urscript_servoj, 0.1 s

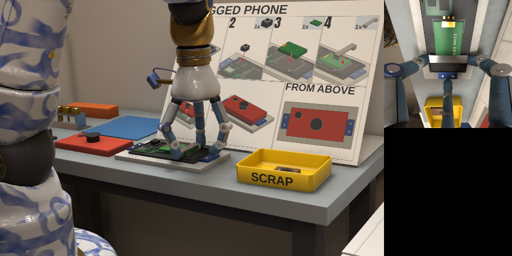R joints -94 -16 -111 120 -19 56 38, 387 -148 30, 0 0 -100, 72 -70 1, 62, tips 0 -44 147, 37 23 147, -25 14 145. Torso joints 405. Camera -543 -471 329, 91 33 -26, 32 -94 -6
servoj([-1.6488, -0.2822, -1.9327, 2.0904, -0.3236, 0.9689, 0.6581])
rq_move(144)
set_thumb([0.000, -0.044, 0.147])
set_index([0.037, 0.023, 0.147])
set_middle([-0.025, 0.014, 0.145])
set_torso([0.405])

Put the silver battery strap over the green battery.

servoj([-1.6424, -0.2783, -1.9286, 2.0875, -0.3206, 0.9738, 0.6528])
rq_move(137)
set_thumb([0.000, -0.045, 0.147])
set_index([0.039, 0.024, 0.147])
set_middle([-0.028, 0.016, 0.145])
